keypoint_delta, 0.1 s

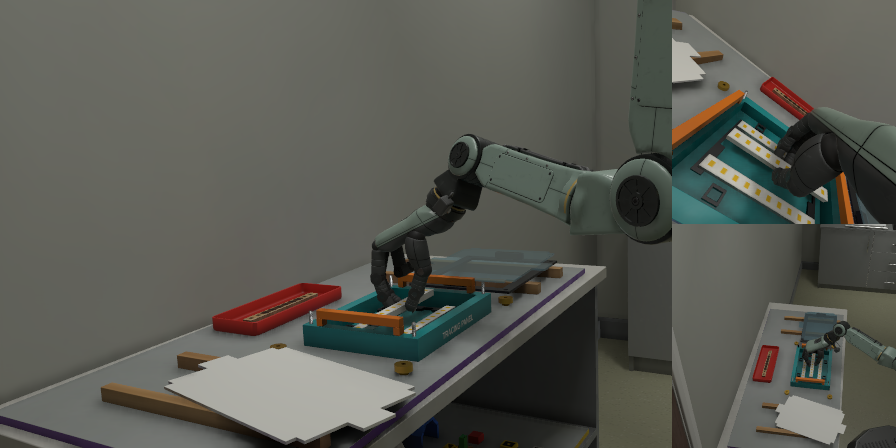R 89 311 1202, -4 100 1, -84 -3 55, 13, tips 19 40 148, 31 72 150, 8 72 149, -14 51 67. Base. Camera 370, -1 15 99, 100 6 0

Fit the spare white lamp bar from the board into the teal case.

R497506496491499508512500494t501513496i499492498m500494497r500500500 B500500500
